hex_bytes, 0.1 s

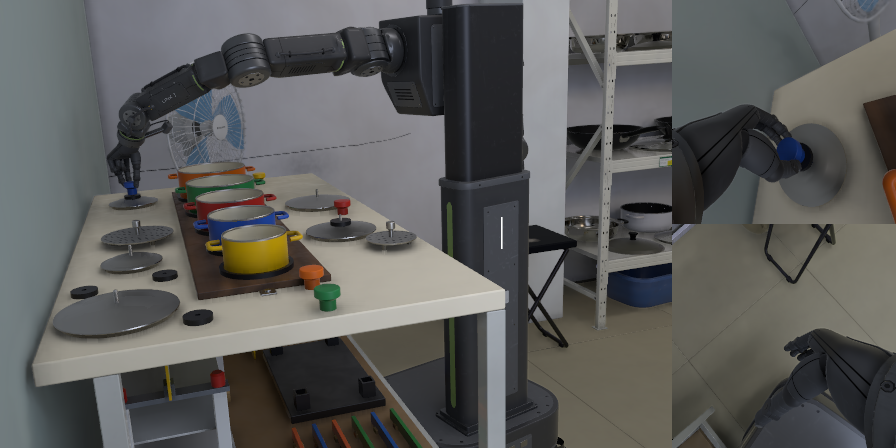R 386 736 2096, -76 63 -14, 53 73 43, 81, tips 13 -10 103, 18 89 104, 3 90 105, -11 90 102, -24 88 86. L -525 269 1657, 1 100 -1, 72 -2 -70, 28, tips 13 -19 104, 20 -60 105, 4 -60 105, -8 -36 47, -18 -35 43. Base. Camera 1177, -1 24 97, 100 6 0

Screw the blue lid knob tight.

8008008008008008000008008008008008008008008008008008008008008008007FD7FC7E980180185FD4E7F389C8288107A780E7FE7AA80C800800800800800800800800800
